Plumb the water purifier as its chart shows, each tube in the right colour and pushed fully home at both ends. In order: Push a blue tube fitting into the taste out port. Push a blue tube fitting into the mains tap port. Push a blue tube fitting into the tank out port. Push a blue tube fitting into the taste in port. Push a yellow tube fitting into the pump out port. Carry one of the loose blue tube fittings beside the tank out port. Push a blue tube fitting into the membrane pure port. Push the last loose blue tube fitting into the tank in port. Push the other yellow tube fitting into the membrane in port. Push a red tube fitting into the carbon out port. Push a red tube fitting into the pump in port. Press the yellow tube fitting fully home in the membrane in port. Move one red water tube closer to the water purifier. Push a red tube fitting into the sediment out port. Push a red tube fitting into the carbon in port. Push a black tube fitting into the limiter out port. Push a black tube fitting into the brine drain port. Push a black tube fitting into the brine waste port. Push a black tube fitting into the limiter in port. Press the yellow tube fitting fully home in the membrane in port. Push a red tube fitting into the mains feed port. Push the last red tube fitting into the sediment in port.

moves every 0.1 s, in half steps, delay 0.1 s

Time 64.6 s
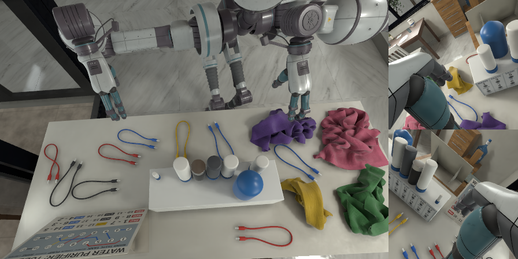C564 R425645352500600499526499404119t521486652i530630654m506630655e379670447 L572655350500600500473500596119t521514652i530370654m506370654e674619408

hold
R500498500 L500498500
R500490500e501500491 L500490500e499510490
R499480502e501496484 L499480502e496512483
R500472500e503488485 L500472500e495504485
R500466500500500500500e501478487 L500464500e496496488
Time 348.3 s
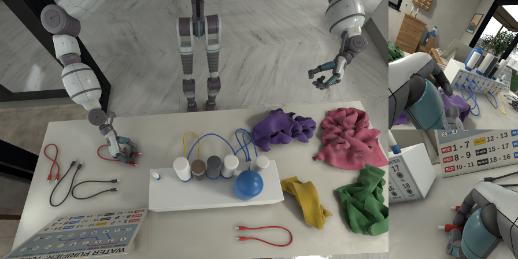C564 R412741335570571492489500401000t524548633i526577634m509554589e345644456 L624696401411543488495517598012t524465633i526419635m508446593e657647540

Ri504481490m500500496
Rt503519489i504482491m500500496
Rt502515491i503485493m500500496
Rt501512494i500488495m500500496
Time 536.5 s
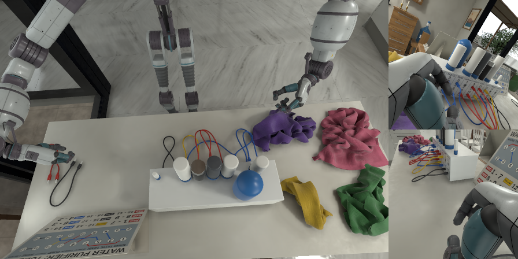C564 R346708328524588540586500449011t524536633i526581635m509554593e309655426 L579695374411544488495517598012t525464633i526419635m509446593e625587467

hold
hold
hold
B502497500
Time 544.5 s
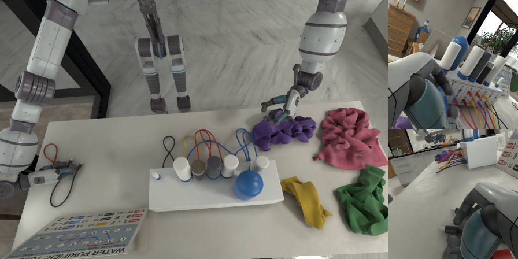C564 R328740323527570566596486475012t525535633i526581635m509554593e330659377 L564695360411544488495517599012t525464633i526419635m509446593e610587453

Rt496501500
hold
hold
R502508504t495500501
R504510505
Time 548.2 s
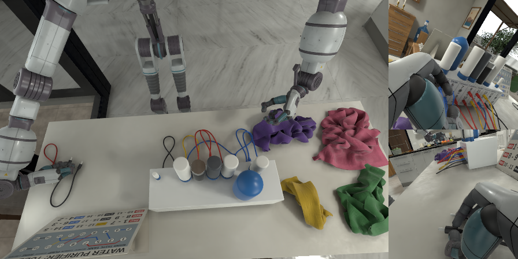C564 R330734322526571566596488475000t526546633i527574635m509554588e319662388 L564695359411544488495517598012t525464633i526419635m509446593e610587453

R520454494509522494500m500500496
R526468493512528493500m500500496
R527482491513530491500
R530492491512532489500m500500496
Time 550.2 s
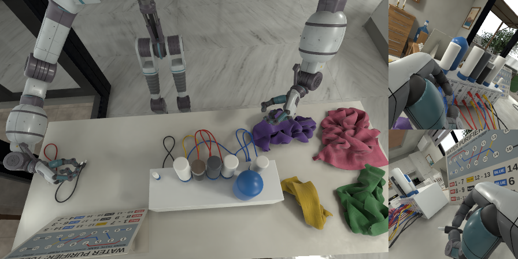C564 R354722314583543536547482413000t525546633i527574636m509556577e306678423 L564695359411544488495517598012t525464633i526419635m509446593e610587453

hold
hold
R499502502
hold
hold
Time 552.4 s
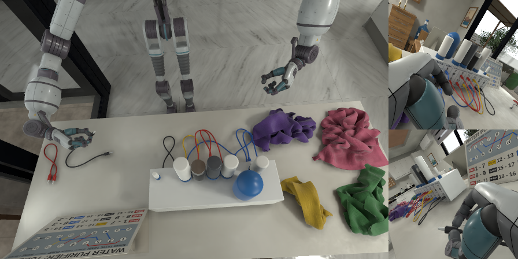C564 R360723353583543536546483413000t525546633i527574636m509556578e312678463 L570695398411544489496516599012t525464633i526419635m509446593e616587492

hold
hold
hold
hold
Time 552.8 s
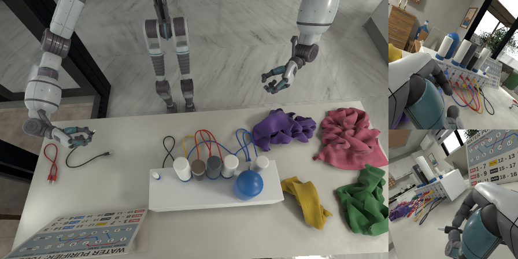C564 R360722354583543535546482413000t525546633i527574636m509556578e313678464 L570695399411544489496517599012t525464633i526419635m509446593e617587492

hold
hold
R504498500500504500500
R510496499502510501500
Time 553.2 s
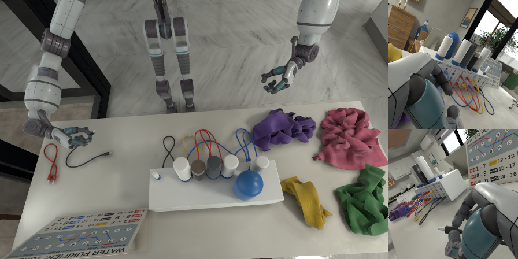C564 R360722354583543535546482413000t525546633i527574636m509556578e312678464 L570695399411544489496517599012t525464633i526419635m509446593e617587492

R513492501502516501500
R516488501502520501500
R521488501502524501500t502512494i502488493
R523484501502530501500t502511495i502489494
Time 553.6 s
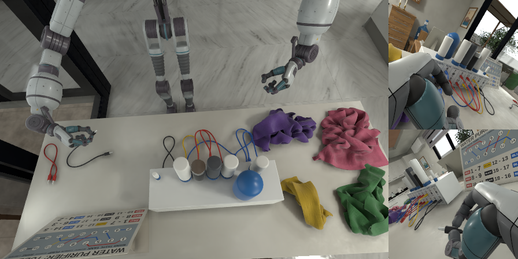C564 R363720354586544526535484408000t525546633i527574636m509556578e309679473 L570695399411544489496517599012t525464633i526419635m509446593e617587492

R528482501503534502500t502513493i502487493
R531480501503538502500t502515492i503485492
R535478501503540499500t503517490i504483490
R535478501503540499500t503519489i504481489e458462547
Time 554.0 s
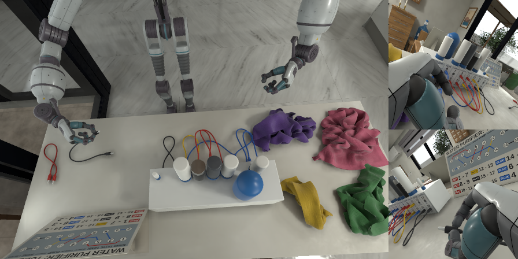C564 R370717353589545505512487402000t525546634i527574636m509556578e303676487 L570695399411544489496517599012t525464633i526419635m509446593e617587492

R538478500504540500500t503521487i503479486e444432524
R536478499504540500500e438412500
R536480499503538499500t504522487e443404478
R535484501504536500500i505479487e452402457
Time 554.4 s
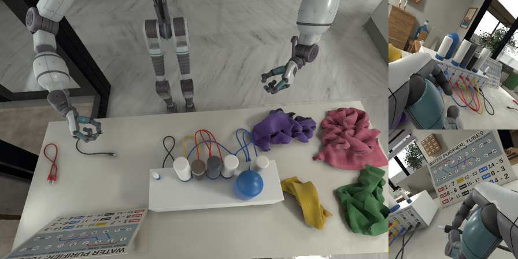C564 R378712351587545481484490402000t526546634i527574636m509556578e290659487 L570695399411544489496517599012t525464633i526419635m509446593e617587492

R533480500504536500500e468416451
R534484503506536502500e484450459
R542488501508538503500e504492467
R550492499508538505500e519526470
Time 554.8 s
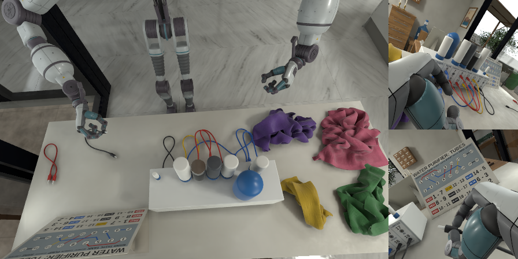C564 R385708350579546460458493410000t526546634i527574636m509556578e287649479 L570695399411544489496516599012t525464633i526419635m509446593e617587492

R560486496510536506500e532544461
R569496497516536508500e545558448
R579496491518534509500e562568437
R585496490520532510500e580578428
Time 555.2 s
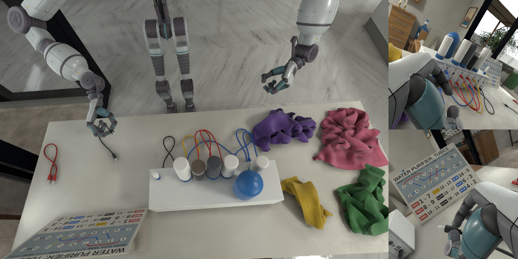C564 R395707350566553446437498422000t526546634i527574636m509556578e292656472 L570695399411544489496516599012t525464633i526419635m509446593e616587492

R587500490521532509500e595582423
R590502489522532510500e608582417
R592498486522530510500e622576414
R593502488525530506500e631568415
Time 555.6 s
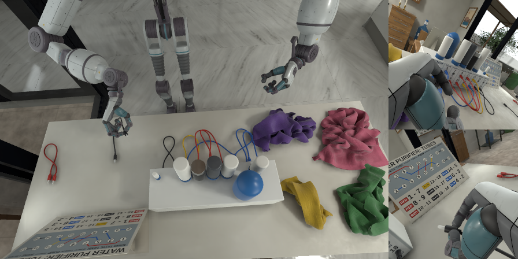C564 R412707347549564441421504439000t526546634i527574636m509556578e311672457 L570695399411544489496517599012t525464633i526419635m509446593e617587492

R592502486524530503500e637558419
R592500483524530503500e644546424
R594502480523530501500e648536429
R596502476523530498500e652528434
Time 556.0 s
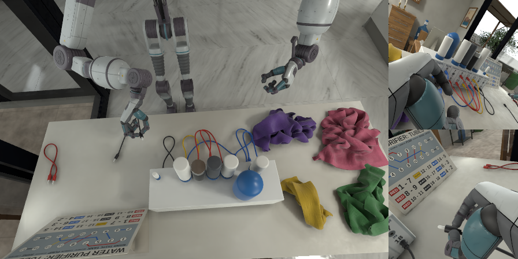C564 R432709345533577445409511461000t526546634i527574636m509556578e346686437 L570695399411544489496517599012t525464633i526419635m509446593e617587492

R595506466522528495500e649518441
R596506455520526491500e645506448
R587510449516524489500e628496456
R574516448512520489500e600484459
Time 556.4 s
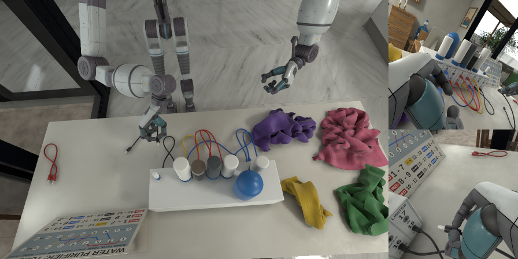C564 R452710337526583451404520483000t526546634i527574636m509556578e375688426 L570695399411544489496517599012t525464633i526419635m509446593e617587492

R555524452506516490500e573484471
R538526456503510492500e554488482
R523534467502506494500e536496492
R511532476
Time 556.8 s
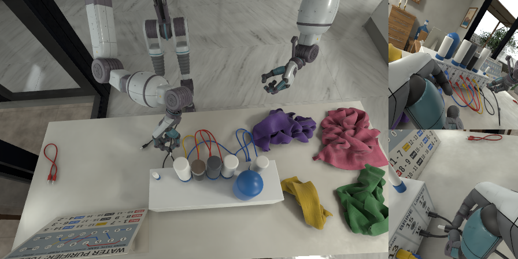C564 R462715328526584453404526493000t526546634i527574636m509556578e387685422 L570695399411544489496517599012t525464633i526419635m509446593e617587492

R503522485
hold
Rt502520489i504480488
Rt502516491i503484490m500500499
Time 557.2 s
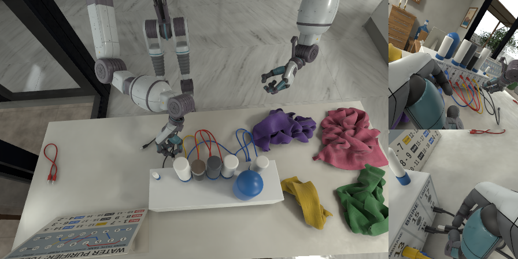C564 R464720325527584453404528494000t526546634i527574636m509556578e389685422 L570695399411544489496517599012t525464633i526419635m509446593e617587492

Rt501512494i502487493m500500498
R500502500t501510495i502489494m500500499
hold
R500500488497500501500m500500501
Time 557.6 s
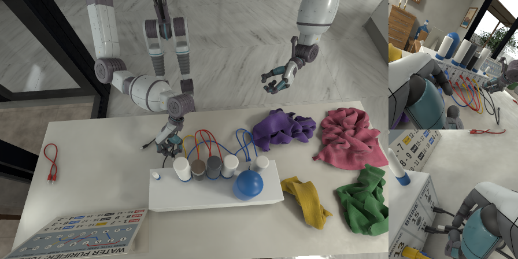C564 R464720325527584453404528494000t526546634i527574636m509556577e389685422 L570695399411544489496517599012t525464633i526419635m509446593e617587492

R501498472496500500500
R502498461496500500500
R503500459496500500500
R502500468t502513494i503487493
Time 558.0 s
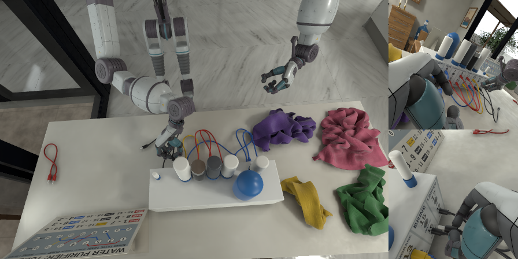C564 R464720319527583451404528494000t526546634i527574636m509556578e392683419 L570695399411544489496517599012t525464633i526419635m509446593e617587492

R500498478t502515492i503485491m500500501
R500498486t502514493i503486492
R501498487t501510495i502489494m500500499
R501500491m500500499e501492491
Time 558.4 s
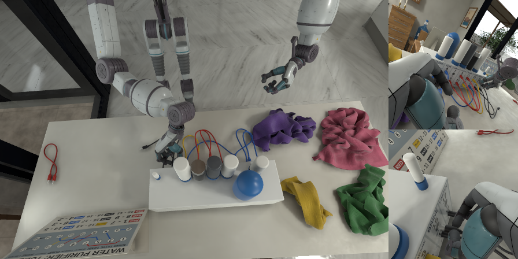C564 R464720314527582450404528493000t526546634i527574636m509556579e393682418 L570695399411544489496517599012t525464633i526419635m509446593e617587492

hold
R499500497t502513494i502487493m500500501
Rt502515492i502485491
Rt503517491i503483490
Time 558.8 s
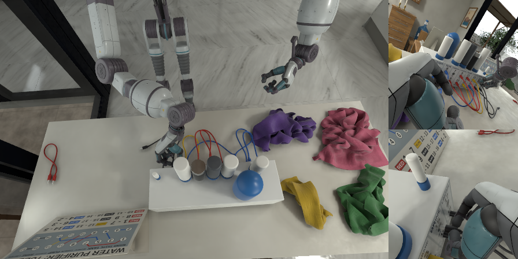C564 R464720313527582450404528493000t525546634i527574636m509556578e393681417 L570695399411544489496517599012t525464633i526419635m509446593e617587492

Rt503520489i504481488
Rt504522488i505479487
hold
hold
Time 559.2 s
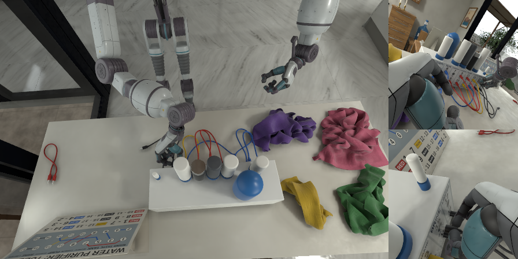C564 R464719313527582450404528493000t525547633i527574636m509556578e393681417 L570695399411544489496517599012t525464633i526419635m509446593e617587492

hold
hold
hold
hold
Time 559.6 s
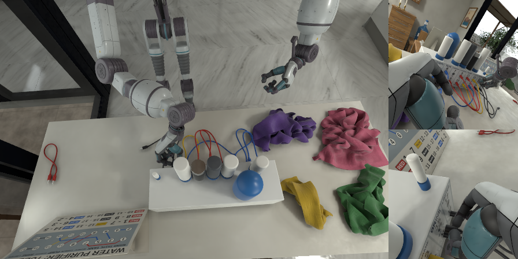C564 R464719313527582450404528493000t525547633i527574636m509556578e393681417 L570695399411544489496517599012t525464633i526419635m509446593e617587492

hold
hold
hold
hold
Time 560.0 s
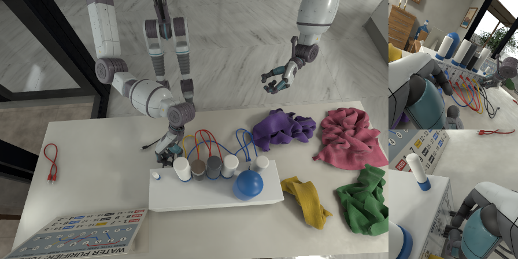C564 R464719313527582450404528493000t525547634i527573636m509556578e393681417 L570695399411544489496517599012t525464633i526419635m509446593e617587492

hold
hold
R501500491497502501500
R500500486496506500500
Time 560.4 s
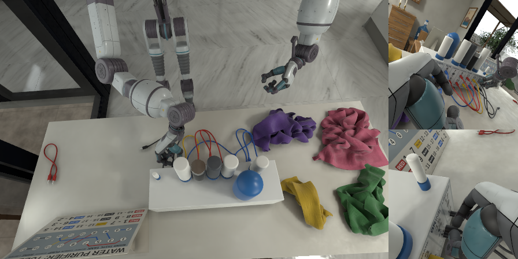C564 R464719313527582450404528493000t525547634i527573636m509556578e393681417 L570695399411544489496517599012t525464633i526419635m509446593e617587492

R500498481496512500500
R500498478497516501500
R497498479499518502500
R496498476500518500500t504522486
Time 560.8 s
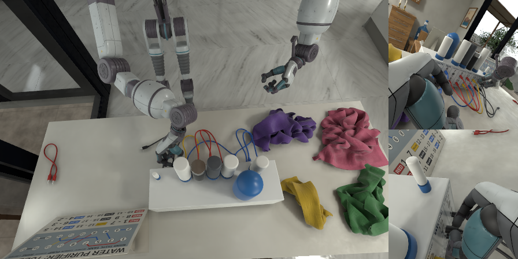C564 R464719312523581446404528500000t523547634i527573636m509556578e396681417 L570695399411544489496517598012t525464633i526419635m509446593e617587492

R495502475500514500500
R494506480500508500500
R493508486
hold
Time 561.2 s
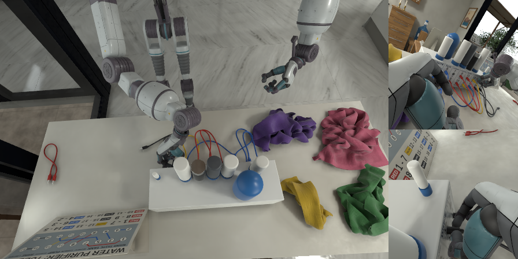C564 R465719309519580444404528508000t521547633i527574636m509556578e402679416 L570695399411544489496517598012t525464633i526419635m509446593e617587492

hold
R493506486
hold
R493504486
hold
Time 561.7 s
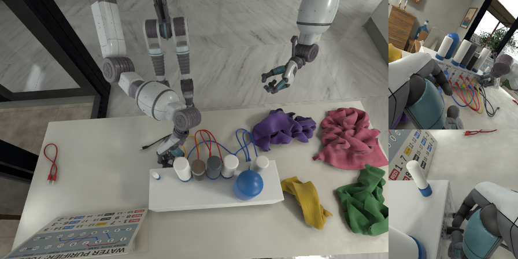C564 R465719309518580444404528508000t521546633i527574636m509556578e402679416 L570695399411544489496517598012t525464633i526419635m509446593e617587492

hold
Le498496492
Le495488478
Le492480469
Rt507521488 L498502496e491482463
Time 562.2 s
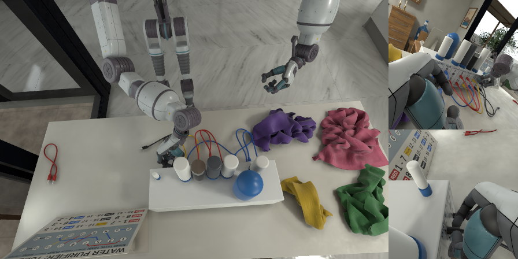C564 R465719309518580443404528508000t520546633i527574636m509556578e402679416 L570695399411544489496517598012t525464633i526419635m509446593e616586490

R495504490t503510495i502490495 L486500496e495488485
R498504499t501500500i500499500 L467504503501498498500e501498506
R500502500t501499500i500501500 L445500505502496497500e502492516
R500502500 L426500507503496495500
